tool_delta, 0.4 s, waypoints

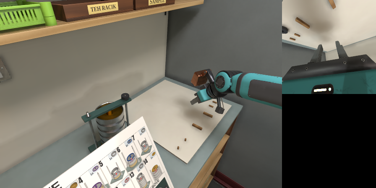R 262 484 646, -25 79 56, -91 -1 -40, 43. Base. Camera 1407, -2 56 83, 100 3 0

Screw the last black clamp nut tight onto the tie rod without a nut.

R541369532462500451500 B500500500
